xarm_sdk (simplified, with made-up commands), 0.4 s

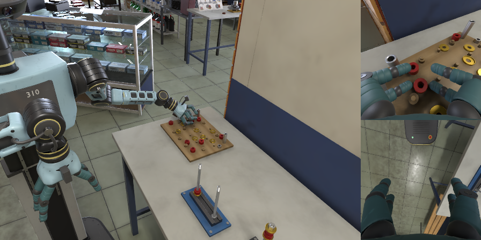R 412 -8 292, 0 0 -100, 0 100 0, 112, tips 19 -66 131, 19 66 131, -19 66 131, -19 -66 131. L 119 747 32, 65 57 -50, 66 -75 0, 30, tips 19 23 109, 19 -23 109, -19 -23 109, -19 23 109. Base. Camera 883 -94 802, -60 57 -57, 67 74 3
right.set_servo_cartesian([411.7, -8.3, 292.1, -179.9, -0.1, 180.0])
right.set_gripper_position(850)
right.move_thumb(18.6, -65.8, 131.2)
right.move_index(18.6, 65.7, 131.2)
right.move_middle(-18.6, 65.7, 131.2)
right.move_ring(-18.6, -65.7, 131.2)
left.set_servo_cartesian([119.1, 747.3, 32.1, 179.8, -59.9, 41.3])
left.set_gripper_position(230)
left.move_thumb(18.6, 23.2, 108.9)
left.move_index(18.6, -23.2, 109.0)
left.move_middle(-18.6, -23.0, 109.1)
left.move_ring(-18.6, 23.3, 109.3)
base.move(0.0, 0.0, 0.0)

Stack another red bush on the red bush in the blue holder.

right.set_servo_cartesian([411.7, -8.2, 292.2, -179.9, -0.1, 180.0])
left.set_servo_cartesian([119.0, 747.4, 32.1, 179.8, -59.9, 41.3])
left.set_gripper_position(148)
left.move_thumb(18.6, 18.2, 108.9)
left.move_index(18.6, -17.3, 108.1)
left.move_middle(-18.6, -17.2, 108.1)
left.move_ring(-18.6, 17.4, 108.3)
base.move(0.0, 0.1, 0.0)
